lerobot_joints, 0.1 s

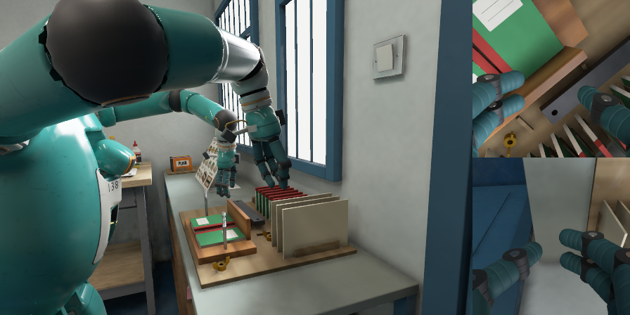R joints 85 71 -61 108 86 -88 -37, 494 -244 264, 26 -1 -96, -6 100 -2, 15, tips 0 -17 146, 12 15 147, -12 15 147. L joints 102 42 -93 94 -89 86 126, 471 126 156, 5 27 -96, 58 78 25, 46, tips 0 32 145, 12 -31 146, -12 -31 146. Torso joints 484. Base. Camera 285 -734 392, 24 96 -15, 97 -25 -4
{"right_j1.pos": 84.8, "right_j2.pos": 71.0, "right_j3.pos": -60.8, "right_j4.pos": 107.9, "right_j5.pos": 85.8, "right_j6.pos": -88.0, "right_j7.pos": -37.3, "right_grip.pos": 12, "right_thumb_x.pos": 0.0, "right_thumb_y.pos": -16.6, "right_thumb_z.pos": 145.7, "right_index_x.pos": 11.5, "right_index_y.pos": 15.1, "right_index_z.pos": 146.7, "right_middle_x.pos": -11.5, "right_middle_y.pos": 15.1, "right_middle_z.pos": 146.7, "left_j1.pos": 101.6, "left_j2.pos": 41.9, "left_j3.pos": -93.4, "left_j4.pos": 94.1, "left_j5.pos": -88.6, "left_j6.pos": 85.8, "left_j7.pos": 126.0, "left_grip.pos": 37, "left_thumb_x.pos": 0.0, "left_thumb_y.pos": 32.0, "left_thumb_z.pos": 144.8, "left_index_x.pos": 11.5, "left_index_y.pos": -31.3, "left_index_z.pos": 146.4, "left_middle_x.pos": -11.5, "left_middle_y.pos": -31.4, "left_middle_z.pos": 146.1, "t1.pos": 484.5, "forward.pos": 0.0, "left.pos": 0.0, "turn_left.pos": 0.0}

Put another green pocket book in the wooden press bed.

{"right_j1.pos": 84.8, "right_j2.pos": 70.9, "right_j3.pos": -60.8, "right_j4.pos": 107.9, "right_j5.pos": 85.7, "right_j6.pos": -88.1, "right_j7.pos": -37.3, "right_grip.pos": 12, "right_thumb_x.pos": 0.0, "right_thumb_y.pos": -16.5, "right_thumb_z.pos": 145.7, "right_index_x.pos": 11.5, "right_index_y.pos": 15.4, "right_index_z.pos": 146.8, "right_middle_x.pos": -11.5, "right_middle_y.pos": 15.4, "right_middle_z.pos": 146.8, "left_j1.pos": 101.4, "left_j2.pos": 45.7, "left_j3.pos": -93.8, "left_j4.pos": 93.3, "left_j5.pos": -91.0, "left_j6.pos": 82.4, "left_j7.pos": 100.3, "left_grip.pos": 31, "left_thumb_x.pos": 0.0, "left_thumb_y.pos": 28.5, "left_thumb_z.pos": 145.2, "left_index_x.pos": 11.5, "left_index_y.pos": -26.8, "left_index_z.pos": 146.9, "left_middle_x.pos": -11.5, "left_middle_y.pos": -27.5, "left_middle_z.pos": 146.6, "t1.pos": 484.7, "forward.pos": 0.0, "left.pos": 0.0, "turn_left.pos": 0.0}
